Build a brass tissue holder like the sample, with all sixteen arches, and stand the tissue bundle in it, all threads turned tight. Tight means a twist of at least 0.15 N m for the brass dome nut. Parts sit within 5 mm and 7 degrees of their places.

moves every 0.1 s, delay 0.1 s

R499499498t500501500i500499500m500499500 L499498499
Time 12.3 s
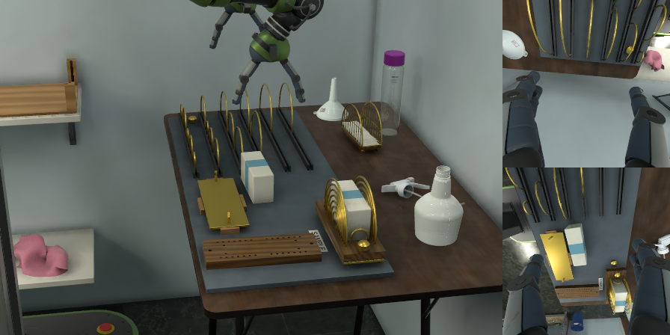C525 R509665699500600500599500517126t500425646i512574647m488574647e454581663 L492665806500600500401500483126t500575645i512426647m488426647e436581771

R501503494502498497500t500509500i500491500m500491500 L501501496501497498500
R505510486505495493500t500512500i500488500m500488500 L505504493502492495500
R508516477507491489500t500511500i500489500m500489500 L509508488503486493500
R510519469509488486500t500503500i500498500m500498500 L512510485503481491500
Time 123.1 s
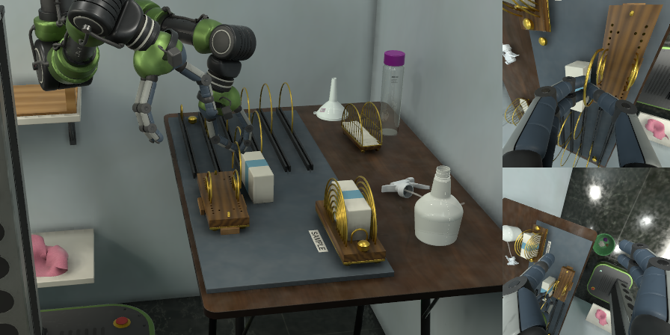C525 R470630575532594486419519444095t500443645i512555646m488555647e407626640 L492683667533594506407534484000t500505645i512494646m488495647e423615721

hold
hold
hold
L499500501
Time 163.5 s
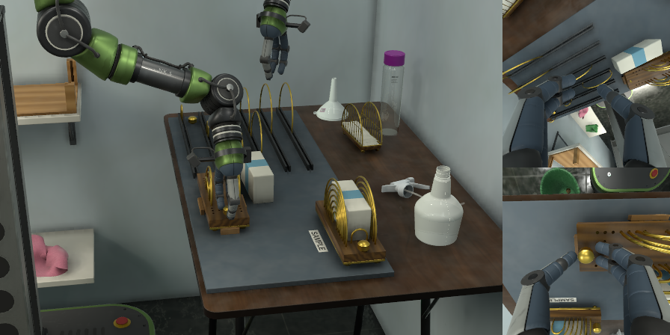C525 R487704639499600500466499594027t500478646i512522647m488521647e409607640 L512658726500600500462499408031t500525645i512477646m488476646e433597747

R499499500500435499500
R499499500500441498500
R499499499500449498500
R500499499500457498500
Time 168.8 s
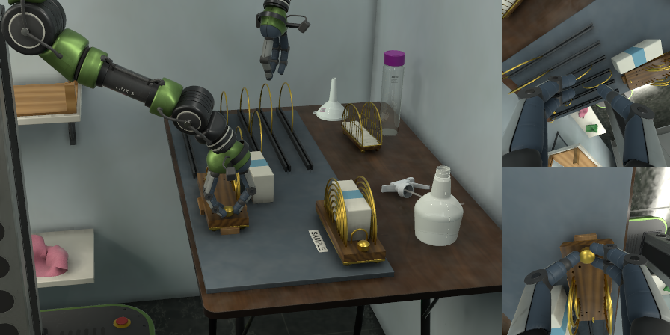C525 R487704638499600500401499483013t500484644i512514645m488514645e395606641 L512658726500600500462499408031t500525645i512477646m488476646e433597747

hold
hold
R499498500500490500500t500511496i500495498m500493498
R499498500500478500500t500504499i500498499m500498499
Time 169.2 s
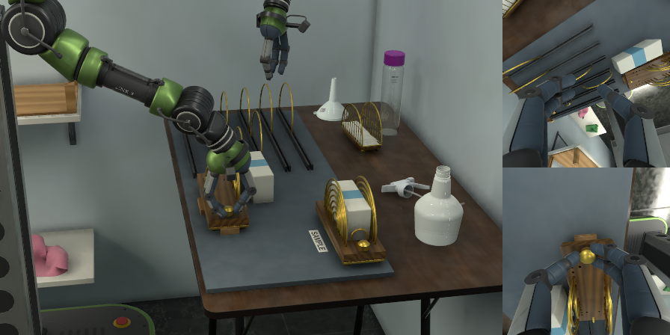C525 R487704638500600500401500483013t500484644i512514645m488514645e395606641 L512658726500600500462499408031t500525645i512477646m488476646e433597747

R499498499500464500500t500499500i500501500m500501500
R499498500500454499500t500498500i500502500m500502500
R500498500501443499500t500497500i500503500m500503500
R500498501501435499500i500503500
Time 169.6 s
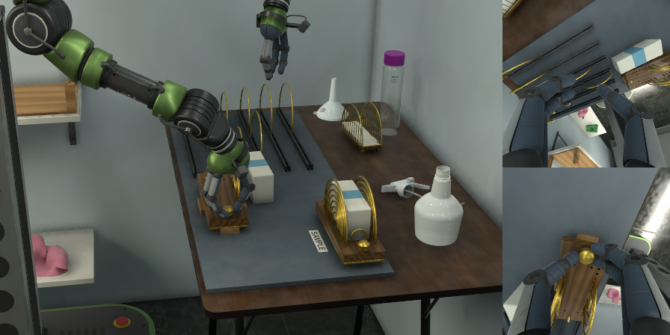C525 R487704638499600499415499447018t500481645i512515645m488516646e397607641 L512658726500600500462499408031t500525645i512477646m488476646e433597747

R501498501501430500500t500499499
R500499500501427500500
R500499500501427500500
R499499500501427500500t500499500i500502500m500502500
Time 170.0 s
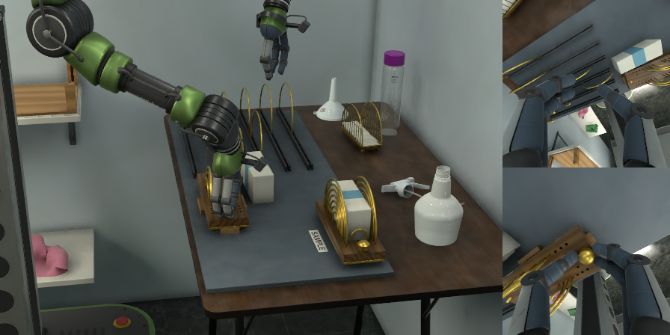C525 R488704638500600499477499403021t500479644i512518645m488518646e407607640 L512658726500600500462499408031t500525645i512477646m488476646e433597747

R499499501501427501500t500499501i500502501
R499499501500427501500t500500501
R499498501500427501500m500501500
R499498501500427501500
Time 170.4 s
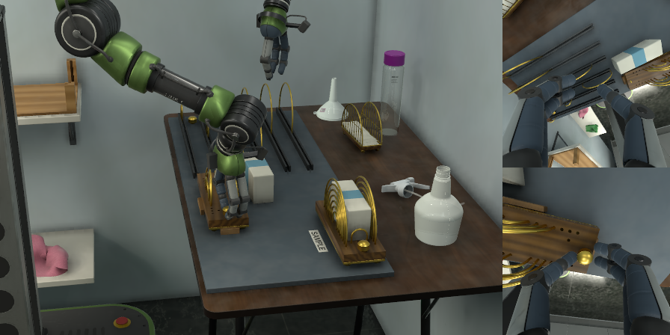C525 R488704638501600500555499417024t500478645i512520646m488519646e421606637 L512658726500600500462499408031t500525645i512477646m488476646e433597747

R499498501500427501500
R499499500500427501500
R499499500500427501500
R499499501499427501500
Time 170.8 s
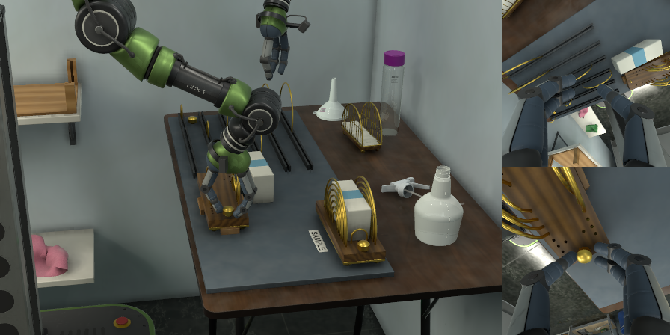C525 R488704638501600501599499484025t500478646i512520646m488520646e429605638 L512658726500600500462499408031t500525645i512477646m488476646e433597747

R499498501499427501500t500502499
R499499501499427500500
R499499500499427500500
R498499500499427500500
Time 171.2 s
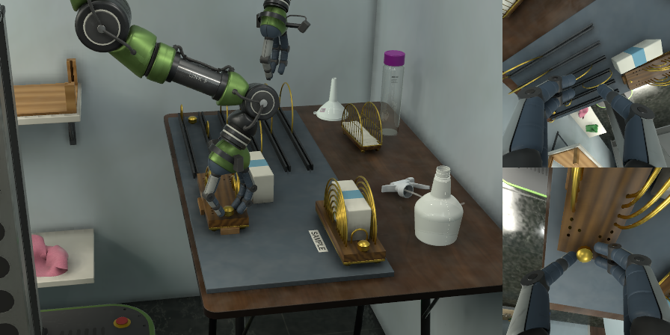C525 R488704638500600501579499561024t500478645i512520646m488520646e428605641 L512658726500600500462499408031t500525645i512477646m488476646e433597747

R499499500499427500500
R498499500499427500500
R498499500499427500500
R498499500499427500500t500500501
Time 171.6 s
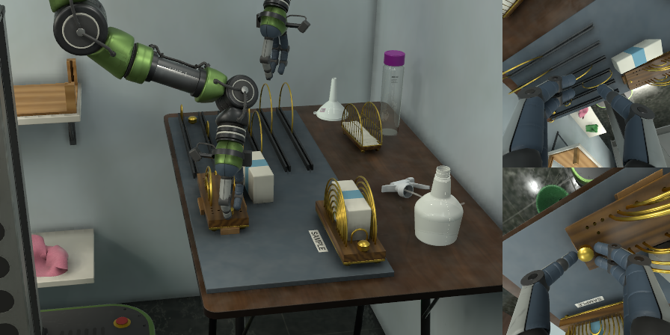C525 R488704638500600501510499600024t500479645i512520646m488520646e416607641 L512658726500600500462499408031t500525645i512477646m488476646e433597747

R498499500500427500500t500499501i500501500m500501501
R498499500500428500500
R498499500500433499500t500499500
R499499500500439498500t500499500i500501500m500501500
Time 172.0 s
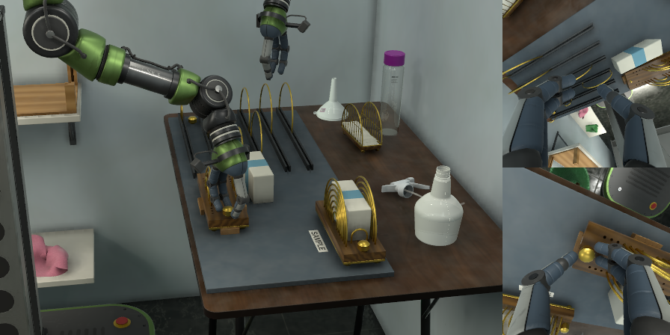C525 R487704638498600500434499575025t500479646i512521646m488521647e403607639 L512658726500600500462499408031t500525645i512477646m488476646e433597747

R499499500500448498500
R500499499500456498500
R501498499500471498500
hold
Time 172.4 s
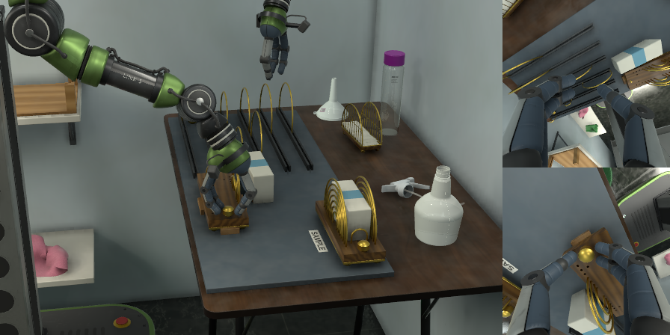C525 R487704639499600500404499526026t500478646i512521646m488521647e395607639 L512658726500600500462499408031t500525645i512477646m488476646e433597747

R500499499500494499500
hold
hold
hold
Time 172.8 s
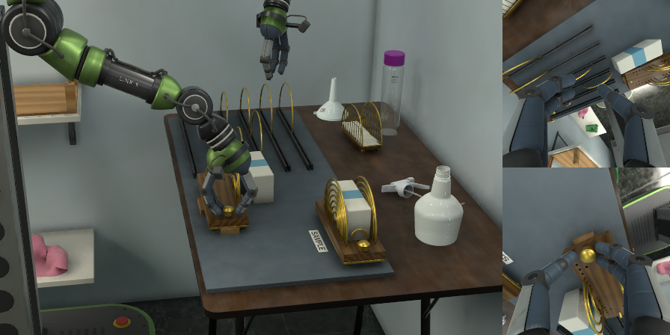C525 R488704638500600500402500518027t500478646i512521646m488521647e394606639 L512658726500600500462499408031t500525645i512477646m488476646e433597747

hold
R498499500500508500500t500505500i500495500m500495500
R497499499500517500500
R497499500500527500500t500505500m500495500
R498499500500535500500t500502500i500499500m500499500
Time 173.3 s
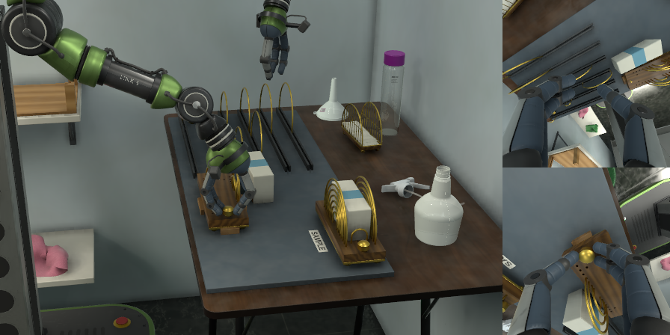C525 R487704638500600500404500528019t500481646i512518646m488518647e394606639 L512658726500600500462499408031t500525645i512477646m488476646e433597747

R499499500499543500500t500507497i500497498m500496498
R499499499499551500500t500512495i500493497m500493497
R499499500499560500500t500514494i500491497m500491497
R499499500499566500500t500515494m500491497
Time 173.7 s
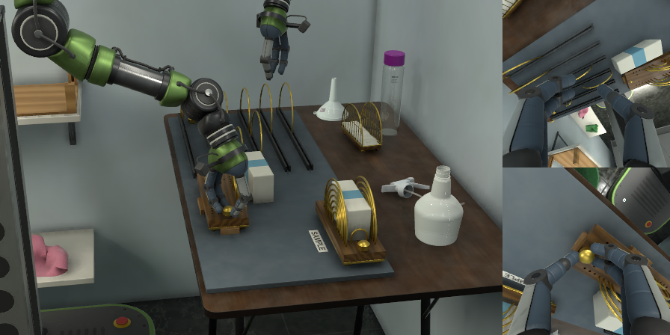C525 R487704638499600500428499569015t500483645i512514645m488515645e398607638 L512658726500600500462499408031t500525645i512477646m488476646e433597747

R499498500499570500500t500515494i500492498m500490497
R499498500499572500500
R500498501499572500500i500492497
R500498501499572500500
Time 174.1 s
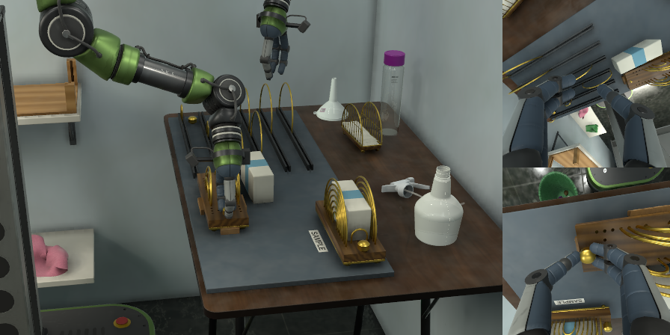C525 R487704638500600501497499600013t500484645i512514645m488515646e410607640 L512658726500600500462499408031t500525645i512477646m488476646e433597747

R500498501500572500500t500513495
R500498500500573501500t500512495i500493498m500491497
R501498500500573501500
R501498500500573501500m500492497
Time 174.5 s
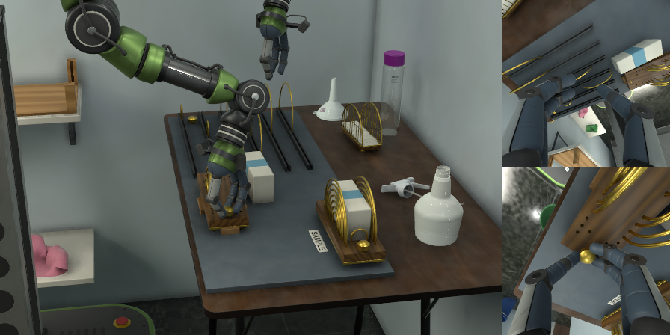C525 R487704638501600500570500571013t500484645i512514645m488514646e422606642 L512658726500600500462499408031t500525645i512477646m488476646e433597747

R501498499500572500500t500511496
R501498499501572500500
R501498499501573500500
R501498499501573500500i500494498
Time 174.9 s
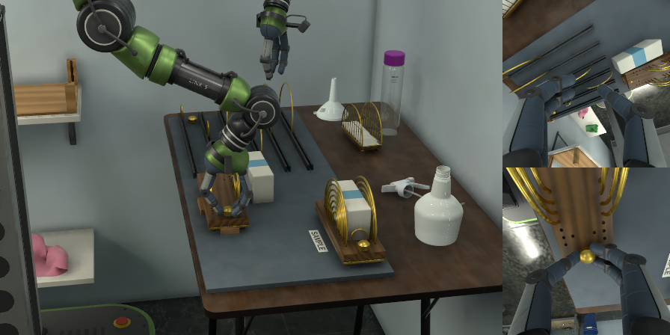C525 R487704638500600500600500499013t500484645i512514645m488514646e429605640 L512658726500600499462499408031t500525645i512477646m488476646e433597747

R501498498501573500500t500511496m500493498
R500498498501573499500
R500498498501573499500t500511496i500495498m500494498
R500498498500573499500t500510496
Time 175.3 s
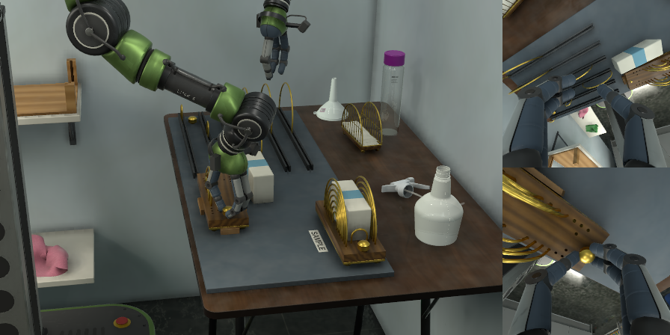C525 R487704638500600500568500427013t500483645i512513645m488514646e426605637 L512658726500600499462499408031t500525645i512477646m488476646e433597747

R500498498500574499500i500496498m500495498
R499498498500574499500
R499498498501574499500i500497499
R499498498501573499500
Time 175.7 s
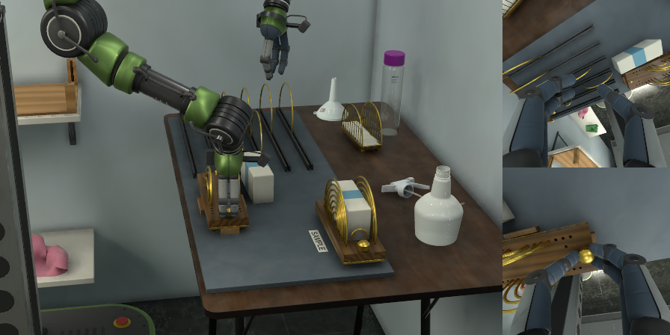C525 R487704638499600499494499400014t500482645i512513645m488514646e414607638 L512658726500600499462499408031t500525645i512477646m488476646e433597747

R499498498500571498500t500512496i500496499m500495498
R498498499499568498500
R498498499499561498500
R498498499499553498500
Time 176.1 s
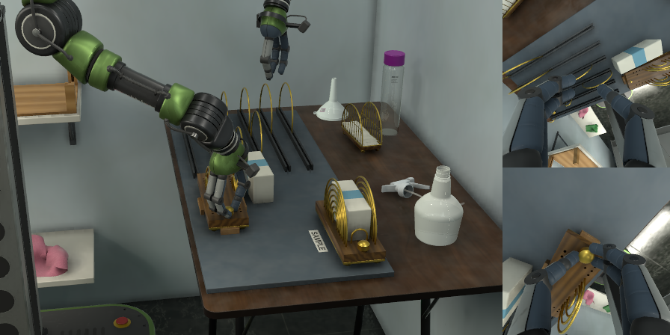C525 R487704638498600500426498433014t500482645i512513645m488513646e401607641 L512658726500600499462499408031t500525645i512477646m488476646e433597747

R498498499500544498500
R499498499500536498500
R499498499500524498500t500511496i500497498m500496498
R499498499499513498500
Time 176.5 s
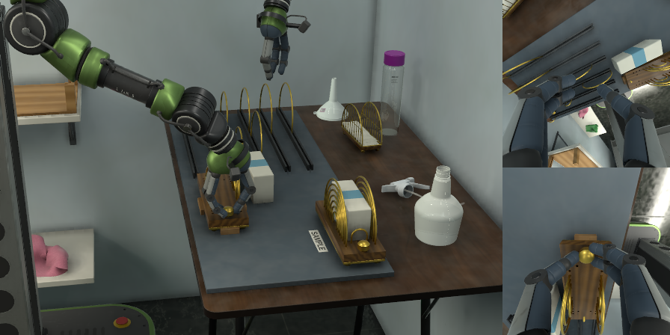C525 R487704638499600500403499476014t500482645i512513645m488514646e395607641 L512658726500600500462499408031t500525645i512477646m488476646e433597747

Rt500510497i500497499
R499498499499502499500t500511496m500495498
Rt500512495i500495498m500494498
hold
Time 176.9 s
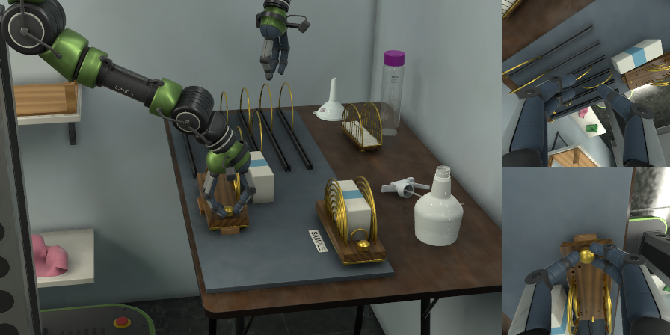C525 R487704638500600500401500483014t500483645i512513645m488514645e394606641 L512658726500600500462499408031t500525645i512477646m488476646e433597747

Rt500511496
R499499500500500500500i500496498
hold
hold
hold
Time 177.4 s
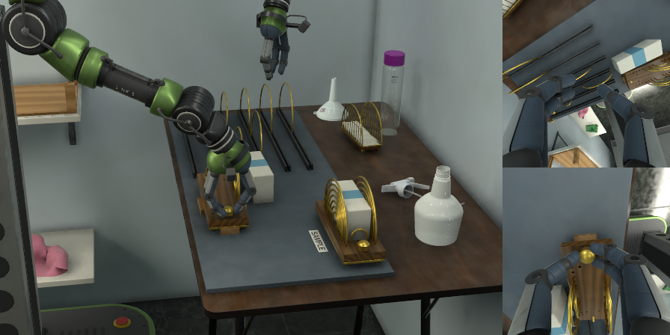C525 R487704638499600500401499483013t500483645i512514645m488514646e395606641 L512658726500600500462499408031t500525645i512477646m488476646e433597747

R498498499499489499500t500506498i500497499m500496499
R497498499499478499500t500501500i500499500m500499500
R498498499499464499500t500499500i500501500m500501500
R498498499500453499500t500498500i500503500m500503500
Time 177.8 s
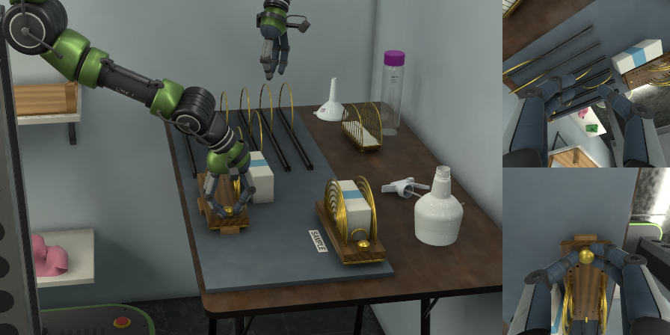C525 R487704638499600500404499470015t500481646i512514645m488514646e395606641 L512658726500600500462499408031t500525645i512477646m488476646e433597747

R500498499501443499500t500498499i500505500m500505500
R500498500501435499500i500504500m500504500
R501498500501430499500i500502500
R501498500501427499500
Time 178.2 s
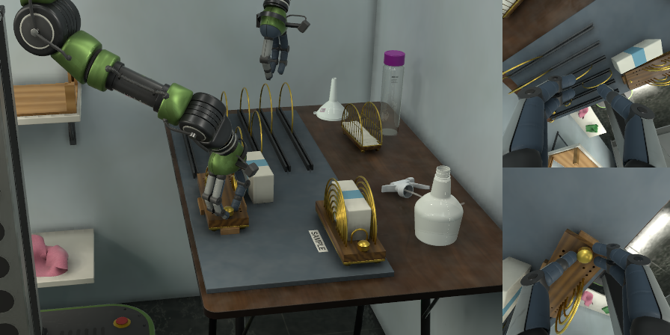C525 R487704638499600499440499420023t500478645i512518645m488518646e401607641 L512658726500600500462499408031t500525645i512477646m488476646e433597747

R500498500501427500500
R500498500501427500500
R499498501501427501500
R499499501501427501500
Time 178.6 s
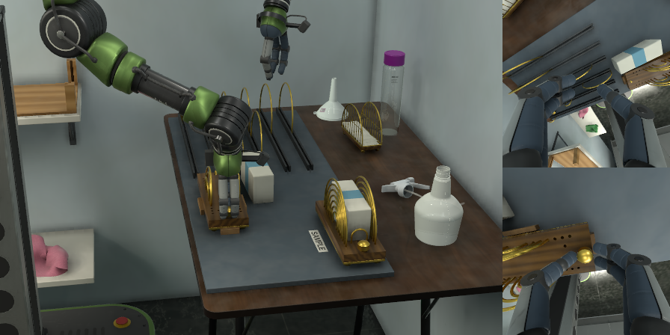C525 R487704638501600499518499402023t500478645i512518645m488519646e414607638 L512658726500600500462499408031t500525645i512477646m488476646e433597747

R499499501500427501500t500501500
R499499500500427501500
R499498501500427501500
R499498501500427501500
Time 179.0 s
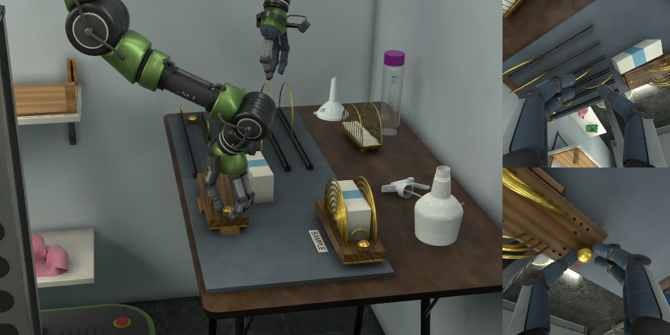C525 R487704638501600500584499446023t500478645i512518645m488519646e426605637 L512658726500600500462499408031t500525645i512477646m488476646e433597747

R499498501500427501500
R499499501499427501500
R499499501499427501500
R499499501499427500500t500499500i500502500m500501500
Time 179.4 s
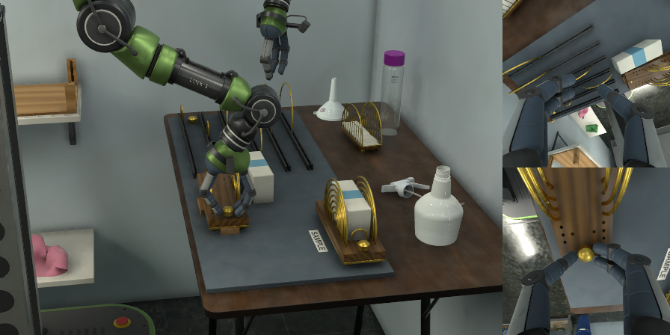C525 R487704638500600500597499525023t500479645i512518645m488519646e429605640 L512658726500600500462499408031t500525645i512477646m488476646e433597747

R498499500500427500500i500502501m500502501
R498499500500427500500i500502501
R498499500499427500500i500502501
R499499500499427500500m500501500
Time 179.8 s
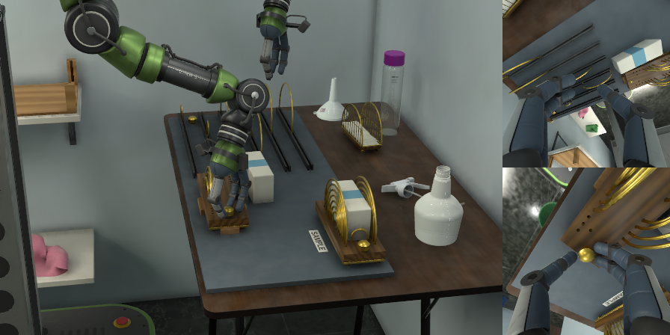C525 R487704638500600501548499588025t500478645i512520646m488520646e422606642 L512658726500600500462499408031t500525645i512477646m488476646e433597747

R499499500499427500500
R498499500499427500500
R498499500499427499500
R498499500500428499500
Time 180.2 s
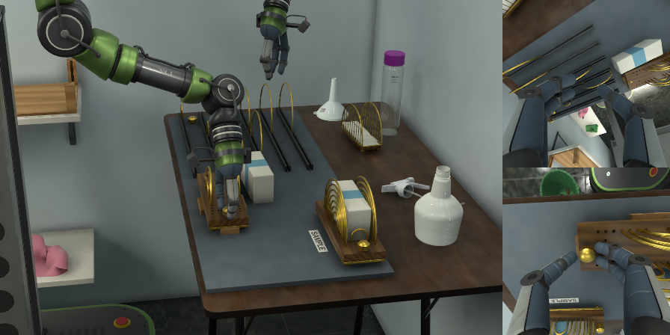C525 R487704638499600500469499595026t500478645i512521646m488521646e409607640 L512658726500600500462499408031t500525645i512477646m488476646e433597747

R499499500500433499500
R499499500500440499500
R499499500500448498500
R500499499500457498500
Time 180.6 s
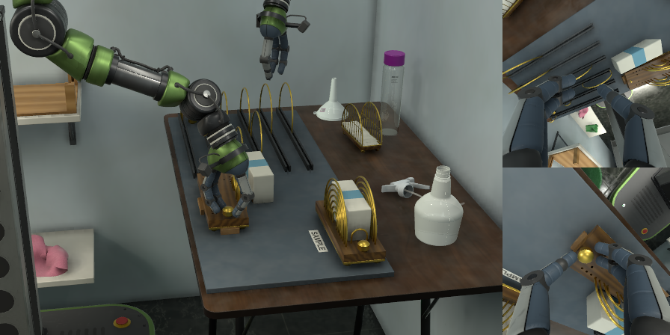C525 R487704638498600500413499549026t500478645i512521646m488521646e398607639 L512658726500600500462499408031t500525645i512477646m488476646e433597747

R500499499500471498500
hold
R500499499500494499500
hold
